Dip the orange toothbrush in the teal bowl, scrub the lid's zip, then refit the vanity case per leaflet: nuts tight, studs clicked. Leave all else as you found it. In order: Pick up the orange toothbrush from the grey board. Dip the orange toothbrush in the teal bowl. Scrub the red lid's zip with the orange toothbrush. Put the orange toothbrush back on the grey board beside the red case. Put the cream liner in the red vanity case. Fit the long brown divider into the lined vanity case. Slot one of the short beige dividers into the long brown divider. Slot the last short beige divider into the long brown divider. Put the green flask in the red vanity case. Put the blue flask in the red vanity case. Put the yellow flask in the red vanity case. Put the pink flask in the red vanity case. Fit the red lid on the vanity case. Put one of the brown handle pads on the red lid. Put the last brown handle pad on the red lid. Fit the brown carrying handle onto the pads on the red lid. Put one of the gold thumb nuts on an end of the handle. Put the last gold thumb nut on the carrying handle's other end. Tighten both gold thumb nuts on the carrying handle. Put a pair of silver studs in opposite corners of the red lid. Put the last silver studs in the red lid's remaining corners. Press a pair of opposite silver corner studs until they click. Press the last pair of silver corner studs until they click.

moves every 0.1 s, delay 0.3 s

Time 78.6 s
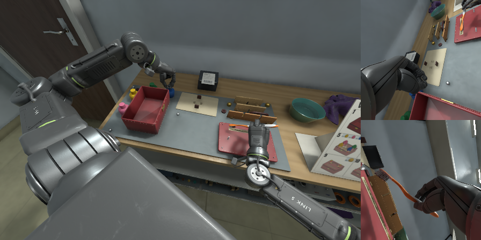C553 R578608323557539572478422559005t513530605i520548605m505549605r491536547l482535543e606594220 L488588362500600500415500447000t513467604i520454605m505454605r492467555l482467550e405563315 E538552

hold
Le502506501
Le506516502
Le510525503
Le512529503
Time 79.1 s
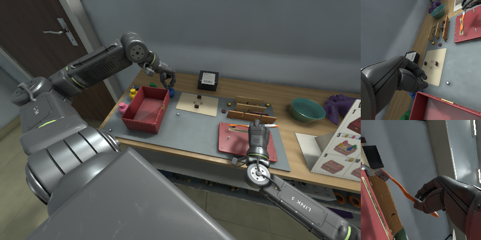C553 R578608323557539572478422559005t513530605i520548605m505549605r491536547l482535543e606594220 L488588362500600500415500447003t513468605i520453605m505453605r492467556l482467550e405563315 E538552

R500504499501501499500 L510503495499498499500e508511505
R500511500502502499500 L524507490497495497500e503481509
R500514500 L538513484494492495500e506474514
R500514500 L547518481492489494500e518498518
R500509499 L553520479491488492500e530521520
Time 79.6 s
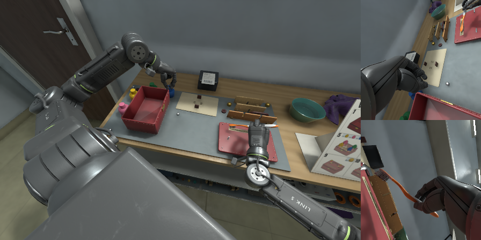C553 R578609323558538572478422559005t513530605i520548605m505549605r491536547l482535543e606594220 L490589362500600499416500446003t513468605i520453605m505453605r492467556l482467550e409572316 E538552

R500505499500501500500 L558521477491488491500e537529521
L559520476491488491500e539526520
L559520476491488491500e540525518
L559520476492488490500e543527514
L559521476492487490500e545530510
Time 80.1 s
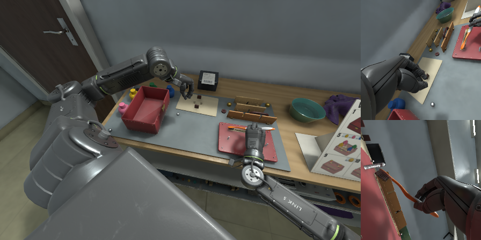C553 R578614324559537572478422558005t513530605i520548605m505549605r491536547l482535543e604596221 L510597354510599488425500433003t513468605i520453605m505453605r492467556l482467550e416572323 E538552

L558521476493487490500e545528508
L558522475493487490500e547530504
L558521475493488489500
L558522475493488489500
L553520478494488490500
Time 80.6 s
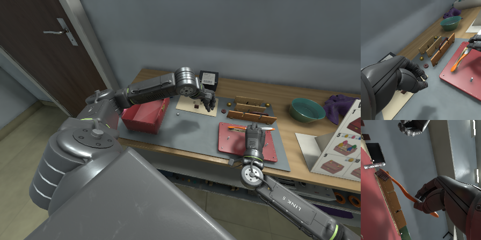C553 R578614324559537571479422558005t513530605i520548605m505549605r491536547l482535543e604597221 L535606344526594480439500421003t513468605i520453605m505453605r492467556l482467550e434583329 E538552

L546518480495489491500
L532512485497492493500
hold
L506502496
hold
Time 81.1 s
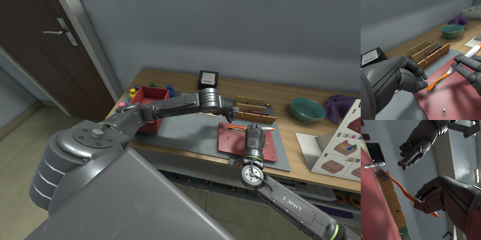C553 R578614324559537571479422558005t513530605i520548605m505549605r491536547l482535543e604597221 L558614335542588477452499412003t513468605i520453605m505453605r492467556l482467550e454596327 E538552

hold
hold
hold
hold
L499499500
